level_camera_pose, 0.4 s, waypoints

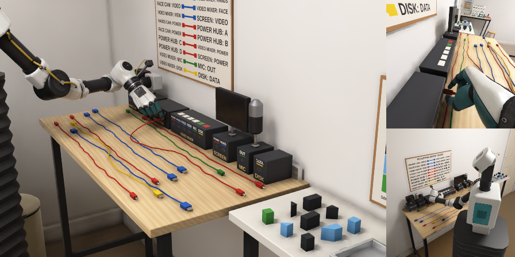R -139 548 1853, 45 87 19, 38 0 -92, 7, tips 12 32 123, 15 63 126, 7 45 64, -11 42 57, -22 41 52. Base. Camera 600, -1 31 95, 100 3 0
R465637713545587519538500408007t500500500i500500500m500500500r500500500l500500500 B500500500

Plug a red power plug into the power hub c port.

R456624718539587529560500420012t503495501i500503500m500499508r500499506l500498506
